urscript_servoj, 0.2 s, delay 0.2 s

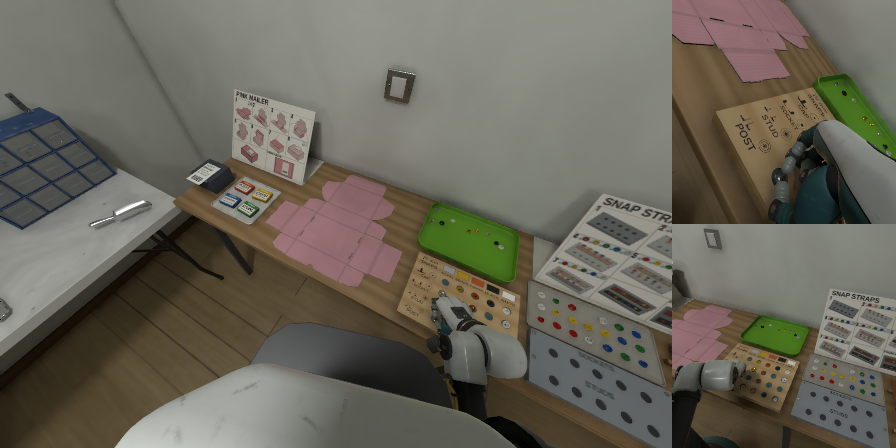R joints -30 8 131 11 -63 -7, 281 -230 825, 1 0 -100, 98 20 1, 3, tips 18 33 107, 19 58 108, 7 45 63, -10 43 57, -22 41 51. Torso joints 404. Base. Camera 65 13 1498, 58 12 -80, 20 -98 0
servoj([-0.5189, 0.1415, 2.2889, 0.1971, -1.1070, -0.1216])
rq_move(247)
set_thumb([0.018, 0.033, 0.107])
set_index([0.019, 0.058, 0.108])
set_middle([0.007, 0.045, 0.063])
set_ring([-0.010, 0.043, 0.057])
set_little([-0.022, 0.041, 0.051])
set_torso([0.404])
set_base([0.000, 0.000, 0.0000])

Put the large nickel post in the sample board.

servoj([-0.5179, 0.1395, 2.2791, 0.1988, -1.1001, -0.1261])
rq_move(255)
set_thumb([0.018, 0.036, 0.105])
set_index([0.019, 0.055, 0.107])
set_middle([0.007, 0.043, 0.068])
set_ring([-0.010, 0.042, 0.060])
set_little([-0.021, 0.040, 0.054])
